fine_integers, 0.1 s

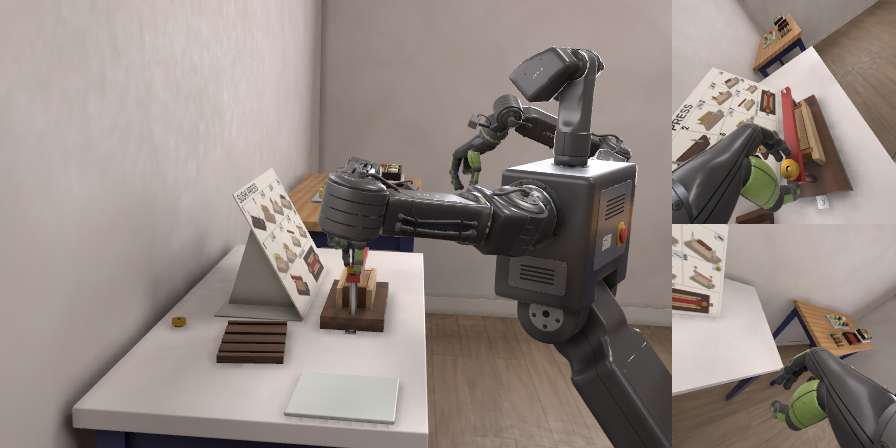R 400 -339 234, 1 3 -100, 97 -26 0, 22, tips 15 28 124, 24 65 126, 7 65 125, -10 40 66, -22 39 60. L 386 174 134, 1 -1 -100, -72 69 -1, 39, tips 16 -20 124, 23 -74 126, 6 -73 125, -10 -40 60, -22 -40 54. Base. Camera -445 1393 528, 57 -79 -21, -81 -59 2
40011,-33868,23372,-24737,-19038,-387,2219,1512,2802,12417,2365,6512,12566,658,6530,12487,-1009,4015,6572,-2171,3877,5982,38574,17417,13450,-12299,28831,-150,3858,1631,-1996,12408,2344,-7382,12557,554,-7326,12506,-990,-3991,5966,-2201,-3980,5436,0,0,0

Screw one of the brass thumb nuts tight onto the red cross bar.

40023,-33862,23374,-24727,-19028,-391,2203,1484,2791,12417,2367,6507,12568,654,6560,12492,-1014,4012,6562,-2146,3872,5987,38566,17383,13362,-12254,28849,-141,3125,1531,-2595,12408,2344,-6782,12557,654,-6926,12506,-990,-3991,6566,-2101,-3880,5936,1,1,-6
